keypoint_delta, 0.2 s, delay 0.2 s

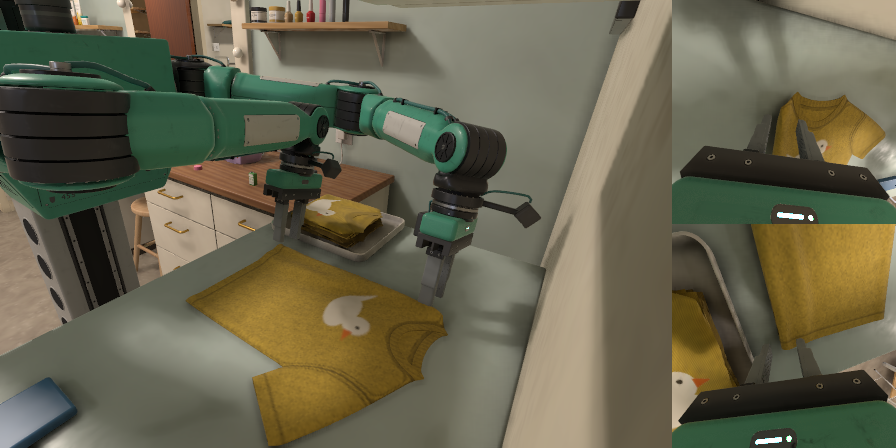R -84 319 601, -14 96 -22, -57 -26 -78, 36. L 155 317 425, -14 97 -22, -58 -26 -77, 36. Base. Camera 360, 2 44 90, 100 -3 0

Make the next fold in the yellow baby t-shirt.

R486466477514502525505509512 L484467479507509510517502523 B500500500
